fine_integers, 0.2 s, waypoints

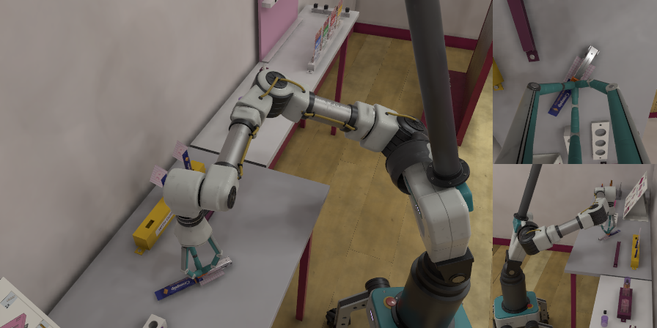R 678 75 32, 0 0 -100, -46 89 0, 0, tips 0 -4 196, 4 2 197, -3 2 197. Base. Camera 547 689 947, 0 -74 -68, -100 3 -4
67840,7531,3174,-7479,30479,24,0,0,-445,19645,436,178,19685,-309,222,19651,0,0,0

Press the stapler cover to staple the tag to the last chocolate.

67740,7493,3053,-7484,30488,-61,5375,0,2420,18269,-3347,-1888,17401,3266,-1855,17467,5,20,0
